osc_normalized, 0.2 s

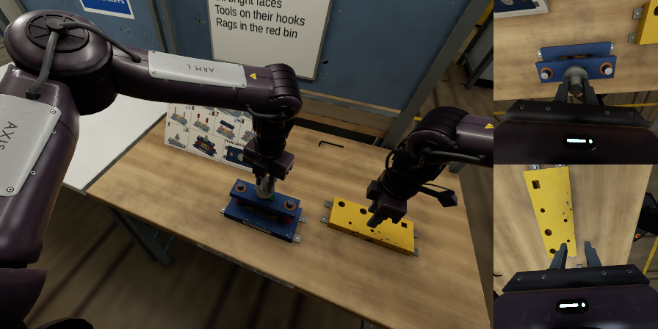R 484 -250 132, 0 0 -100, -98 22 0, 33. L 508 33 172, 0 0 -100, -38 -92 0, 24. Base. Camera 135 13 667, 65 12 -75, 18 -98 0

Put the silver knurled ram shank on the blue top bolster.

[0.000, 0.000, 0.000, 0.000, 0.000, 0.000, 0.40, 0.008, -0.004, -0.025, 0.000, 0.000, 0.000, 1.00, 0.000, 0.000, 0.000]
